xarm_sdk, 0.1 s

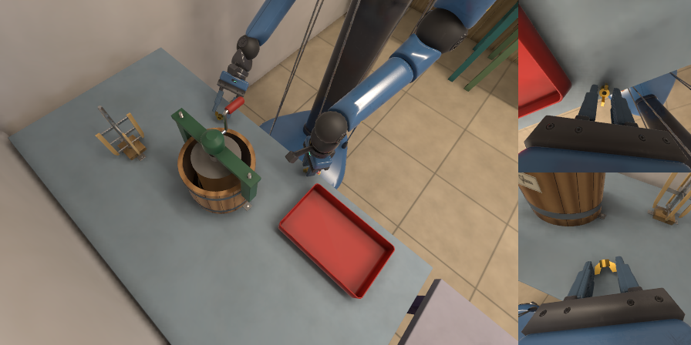R 411 -181 38, 79 21 -58, 44 -85 29, 41. L 363 169 28, 0 0 -100, -57 -82 0, 26. Base. Camera 748 263 739, -33 -25 -91, -68 73 5
right.set_servo_cartesian([410.9, -181.2, 37.5, 153.0, -49.7, 48.9])
right.set_gripper_position(367)
left.set_servo_cartesian([363.3, 169.2, 27.9, -179.8, 0.1, -35.1])
left.set_gripper_position(238)
base.move(0.0, 0.0, 0.0)

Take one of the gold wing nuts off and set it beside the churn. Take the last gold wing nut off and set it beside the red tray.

right.set_servo_cartesian([411.3, -181.6, 38.7, 149.6, -43.5, 53.9])
right.set_gripper_position(279)
left.set_servo_cartesian([363.2, 169.3, 27.9, -179.8, 0.1, -35.0])
base.move(0.0, -0.1, 0.0)
